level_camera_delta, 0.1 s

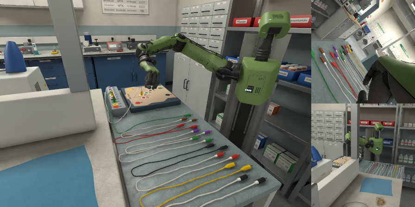R -23 273 687, -13 90 -42, 56 -29 -78, 6, tips 18 32 106, 18 62 108, 6 43 74, -10 40 66. Base. Camera 411, 0 45 89, 100 -1 0

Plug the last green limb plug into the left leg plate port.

R553498482515499490501t500500500i500500500m500500500r500500500 B500500500
